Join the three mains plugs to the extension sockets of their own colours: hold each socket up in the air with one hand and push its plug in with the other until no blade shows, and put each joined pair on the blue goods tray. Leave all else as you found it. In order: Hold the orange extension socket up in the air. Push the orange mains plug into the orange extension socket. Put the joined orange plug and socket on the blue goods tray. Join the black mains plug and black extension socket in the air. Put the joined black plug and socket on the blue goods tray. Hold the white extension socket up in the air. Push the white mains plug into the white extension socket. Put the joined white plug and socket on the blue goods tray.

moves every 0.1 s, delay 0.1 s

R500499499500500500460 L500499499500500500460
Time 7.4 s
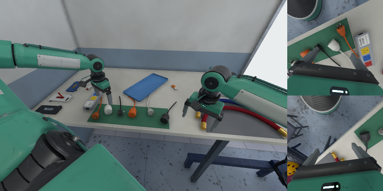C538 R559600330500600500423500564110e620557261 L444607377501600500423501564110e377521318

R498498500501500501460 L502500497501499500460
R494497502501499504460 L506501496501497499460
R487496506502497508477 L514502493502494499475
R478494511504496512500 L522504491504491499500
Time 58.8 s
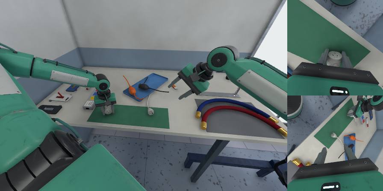C538 R535575353453582532434443548058e615560266 L447630372499600500404499471043e381527327

R499502500504494502500 L501478498
R497504500506490504500 L504466497500500499500
R496505500507486506500 L511460496501502497500
R496506501508484507500 L526466493502505493500e498494494
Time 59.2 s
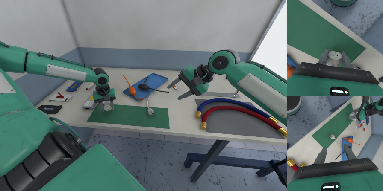C538 R534578354444577531431436534058e615566265 L449618371502600501404502472043e380521322

R496506502509484507500 L542476488503508489500
R496507502509484506500 L553482485503510487500
R496507501508484506500 L556484485504510486500
R497505500506488505500 L557484485504510485500
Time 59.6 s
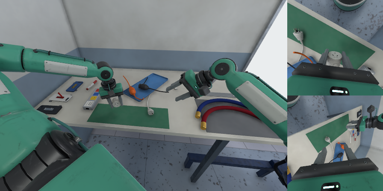C538 R532581355431568525432427509058e613577265 L470609366519598504403519485043e379527325

R497503499504492503500 L554484484504510485500
L544487486503508488500
R499499498501499501500 L532491490502506492500
L526492492502505493500e506543516
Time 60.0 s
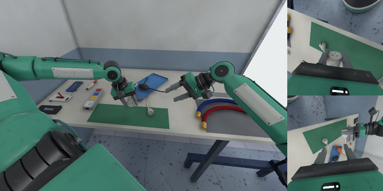C538 R531582355427564522434425501058e612580265 L488604361536593505407536498043e380543332

R501499499 L524492492502504493500e506562516
L528491491502505492500e516588518
L539488489503507490500e532593523
R500499499 L548485486504509488500
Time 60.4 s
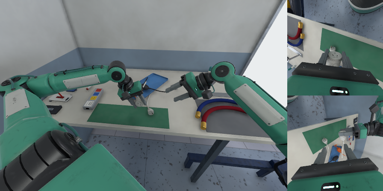C538 R532582355427564522434425501058e612580265 L501600358547588504412547506043e387574339

L554483483504510487500
L552483483504510487500
L542486486503508489500
L529490489502505492500
